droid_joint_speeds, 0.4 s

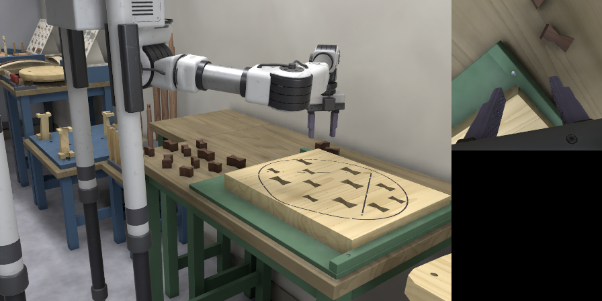R joints 66 85 -86 102 -95 95 -30, 728 -139 91, 0 -2 -100, 91 -41 1, 56. Torso joints 637. Base. Camera -272 -1023 485, 56 76 -33, 81 -59 0

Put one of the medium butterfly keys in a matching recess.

[-0.33, -0.06, 0.06, -0.49, -0.05, 0.00, 1.17, 0.49, -0.001, 0.000, 0.000, 0.000]
